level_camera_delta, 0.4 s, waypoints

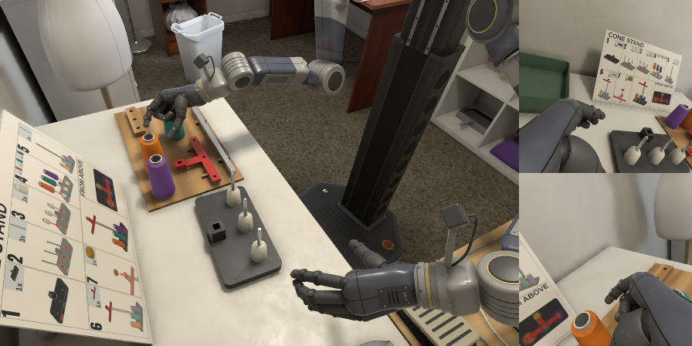R -230 538 661, -44 61 -66, -84 0 55, 42, tips 15 8 125, 15 86 125, 6 43 74, -10 41 66, -21 39 59. L 125 492 280, -43 57 70, 85 0 52, 96, tips 15 12 123, 21 -106 124, 4 -106 125, -13 -107 122, -28 -104 102. Base. Camera 663, 2 72 69, 100 -3 0

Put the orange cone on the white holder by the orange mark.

R484526473499500500499t500500500i500500500m500500500r500500500l500500500 L500500500 B500500500
